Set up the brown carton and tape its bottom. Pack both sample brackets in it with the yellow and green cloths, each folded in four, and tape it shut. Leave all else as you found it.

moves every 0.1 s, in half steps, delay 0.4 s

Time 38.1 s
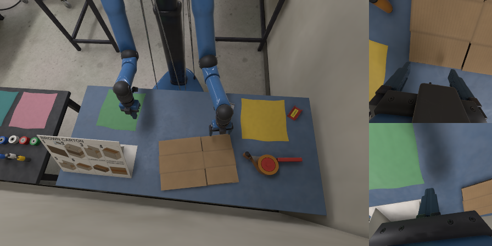C569 R414735346498598479600500490000e407708433 L534749324501599488400500492094e519701409

L499526485
L500524487
L498518487
L497512490
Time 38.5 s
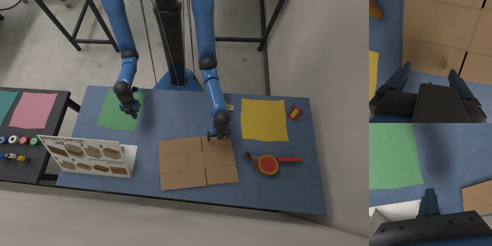C569 R414735347498598479600500490000e407708433 L532755317501599487400500491094e518697405

L500508496
hold
L500500500
L500500500
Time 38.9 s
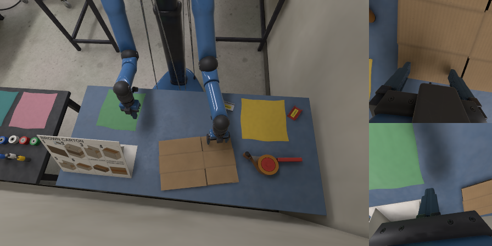C569 R414735347498598479600500490000e407708433 L531760314501599486400500491094e519695401

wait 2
L500502500
L500504500
L500506500
L500508500
L500508500
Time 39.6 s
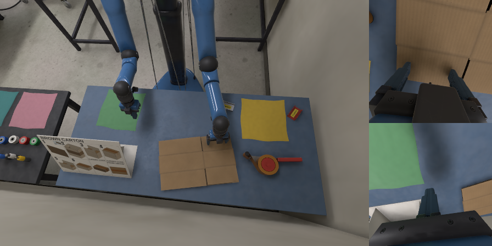C569 R414735347498598479600500490000e407708433 L531761314501599486400500491094e519694400

L500508500
L500510500
L500500500
hold
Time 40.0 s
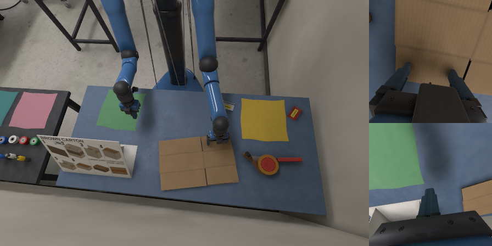C569 R414735347498598479600500490000e407708433 L531763314501599486400500491094e519693400

hold
hold
hold
hold
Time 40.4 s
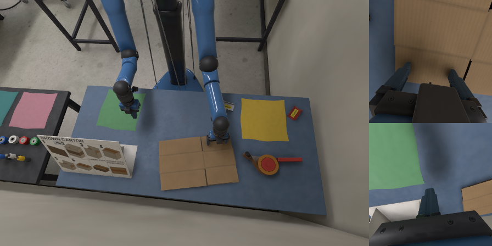C569 R414735347498598479600500490000e407708433 L531763314501599486400499491094e519693400

hold
L497502504
L496506504
L492508511
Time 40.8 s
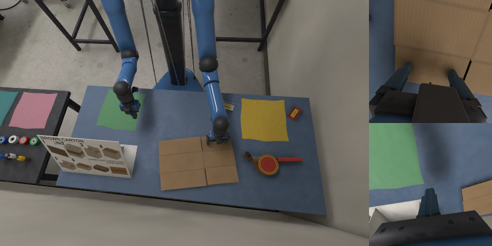C569 R414735347498598479600500490000e407708433 L531763314501599486400500491094e519693400

L487508515500502500500
L485508519
L482508522501504497500
L479506526
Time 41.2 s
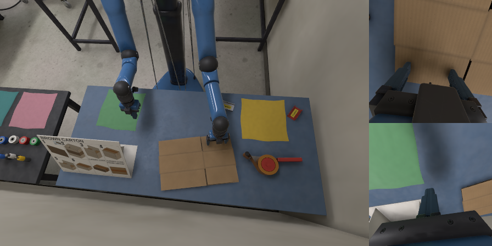C569 R414735347498598479600500490000e407708433 L531763314501599486400500491094e519694400

L479506529502504499500
L479508529502506499500
L477506530
L477506530501504497500
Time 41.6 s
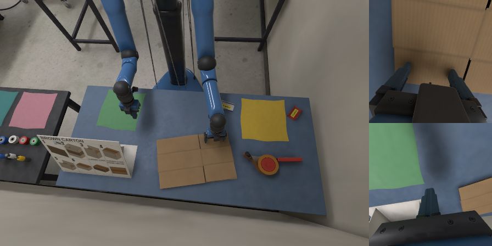C569 R414735347498598479600500490000e407708433 L527763318500599485400499492094e517698405

L478506527501504497500
L477508530501504497500
L477508530501504497500
L479508530501504497500
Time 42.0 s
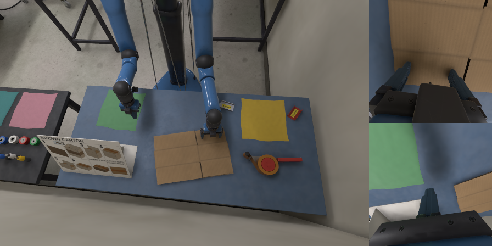C569 R414735347498598479600500490000e407708433 L522763324499599486400499495094e515702411

L481508530503506496500
L482508531
L483508533502504499500
L487508536502504499500
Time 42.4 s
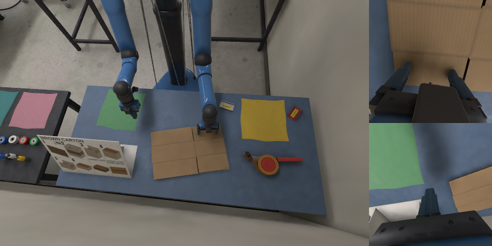C569 R414735347498598479600500490000e407708433 L517763330499599485400499498094e513706418

L488508535501504497500
L489506537501504497500
L491508536501504497500
L491506536501506497500
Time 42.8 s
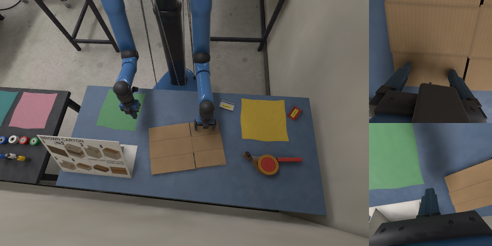C569 R414735347498598479600500490000e407708433 L514763337498599486400499501094e511709424

L490506538
L491506536501504497500
L491506536501504497500
L491508536501504497500
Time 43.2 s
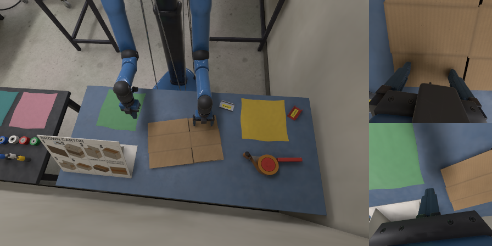C569 R414735347498598479600500490000e407708433 L512763344498599485400499504094e510712431

L491506536501504497500
L492506533501504497500
L493506530501504497500
L495506525
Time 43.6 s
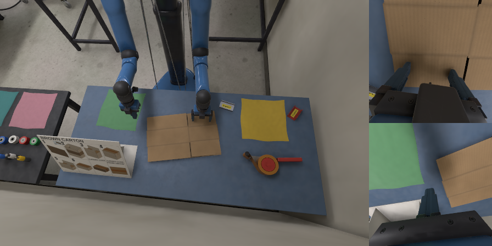C569 R414735347498598479600500490000e407708433 L510763351498599485400499507094e510714438

L495508521501502497500
L496506515
L499506512
L499506507501502497500
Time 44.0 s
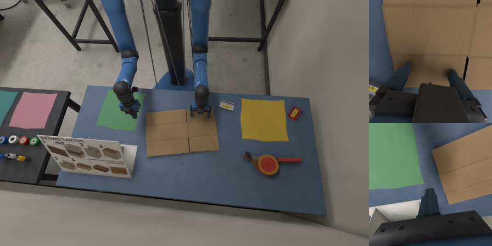C569 R414735347498598479600500490000e407708433 L508763357498599485400499509094e510715445

hold
hold
hold
L502508504502502499500
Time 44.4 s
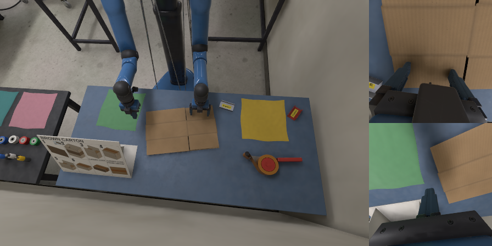C569 R414735347498598479600500490000e407708433 L507763360498599485400499509094e509715448

hold
L502508504503500501500
L502510504502500504500
L502508504502502504500
L502508504501502502500
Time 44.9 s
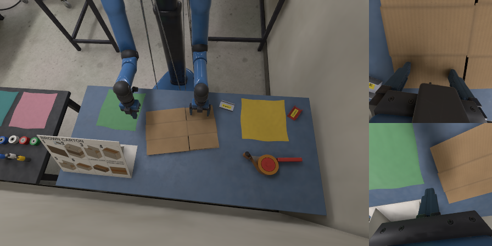C569 R414735347498598479600500490000e407708433 L507763360497599486401498510094e509715448

hold
L502508504501502502500
hold
L502508504501504502500
